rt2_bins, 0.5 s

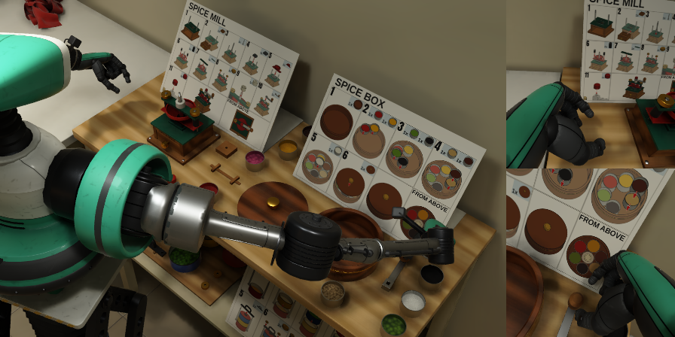R 396 -677 72, 9 30 -95, 96 -28 0, 26, tips 15 19 124, 15 75 125, 6 43 75, -10 40 66, -22 39 60. L 624 214 126, -7 -67 -74, -99 12 -1, 21, tips 15 -22 124, 15 -72 125, 6 -43 74, -10 -40 66, -22 -39 60. Base. Camera -532 -638 1231, 64 25 -72, 36 -93 0

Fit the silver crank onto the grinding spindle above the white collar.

0 129 135 104 128 128 131 186 128 128 128 128 128 128 128 128 128 128 128 128 128 128 128 128 128 128 128 128 128 198 128 128 128 128 128 128 128 128 128 128 128 128 128 128 128 128 128 128
